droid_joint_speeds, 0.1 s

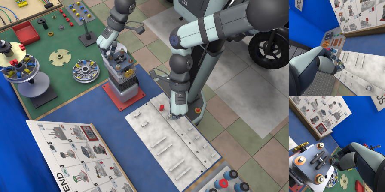R joints 137 7 50 112 47 4 6, 504 -29 259, 0 1 -100, 100 8 0, 1, tips 11 30 104, 14 49 105, 5 38 53, -9 37 47. L joints 138 23 33 125 70 4 52, 448 291 212, 0 0 -100, -52 -85 0, 3, tips 14 -29 104, 14 -49 105, 6 -38 52, -9 -36 47. Torso joints 825. Base. Camera 723 452 880, -31 -37 -88, -80 59 4

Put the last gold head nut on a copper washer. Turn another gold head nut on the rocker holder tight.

[-0.01, -0.03, 0.01, -0.04, 0.00, -0.02, 0.00, 1.00, -0.065, -0.131, 0.071, -0.020, 0.141, 0.080, 0.000, 0.000, 0.000, 0.000, 0.000, 0.000, 0.00, 0.01, -0.01, -0.01, -0.01, 0.01, -0.01, 1.00, 0.000, 0.000, 0.000, 0.000, 0.000, 0.000, 0.000, 0.000, 0.000, 0.000, 0.000, 0.000, 0.000, 0.000, 0.000, 0.00]
